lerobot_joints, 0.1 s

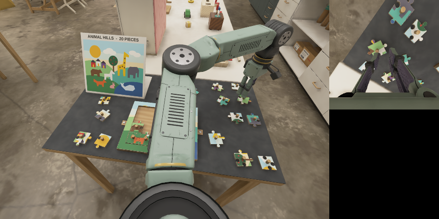R joints -10 102 92 69 77 93 79, 790 -266 69, -1 1 -100, -67 74 1, 26. Torso joints 582. Base. Camera 233 11 529, 65 10 -75, 15 -99 0
{"j1.pos": -9.6, "j2.pos": 102.0, "j3.pos": 92.4, "j4.pos": 68.8, "j5.pos": 77.4, "j6.pos": 92.8, "j7.pos": 78.8, "grip.pos": 22, "t1.pos": 582.2, "forward.pos": 0.0, "left.pos": 0.0, "turn_left.pos": 0.0}

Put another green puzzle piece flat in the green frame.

{"j1.pos": -6.4, "j2.pos": 101.2, "j3.pos": 93.2, "j4.pos": 64.4, "j5.pos": 78.5, "j6.pos": 92.2, "j7.pos": 80.2, "grip.pos": 22, "t1.pos": 582.2, "forward.pos": 0.1, "left.pos": 0.0, "turn_left.pos": 0.0}
